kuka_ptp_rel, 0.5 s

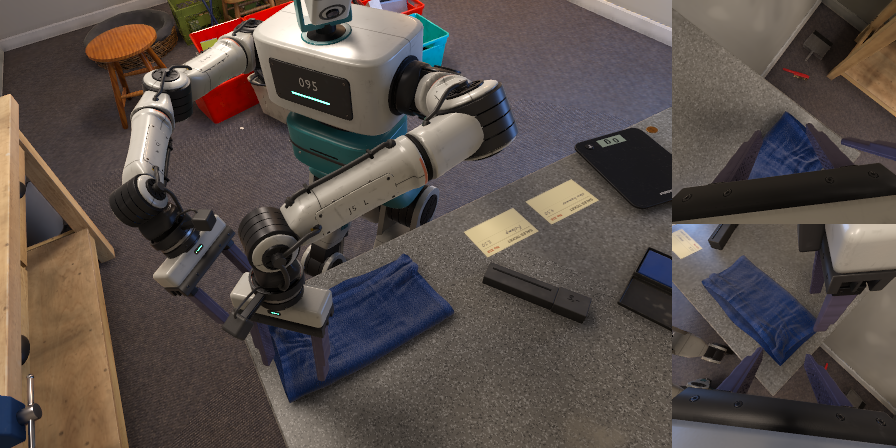R joints 102 -8 -99 39 -50 75 -56, 548 152 82, -8 49 -87, 99 17 0, 76. L joints -55 147 50 76 116 -75 49, 584 276 85, 15 5 -99, 30 -95 0, 80. Torso joints 357. Camera 743 556 741, -49 -44 -75, -57 81 -11

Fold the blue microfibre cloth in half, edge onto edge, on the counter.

R: PTP_REL {A1 -1.10, A2 0.14, A3 -0.49, A4 0.70, A5 -0.47, A6 -1.38, A7 -0.25}
L: PTP_REL {A1 -3.73, A2 -0.01, A3 2.94, A4 -1.82, A5 -2.76, A6 0.02, A7 0.27}
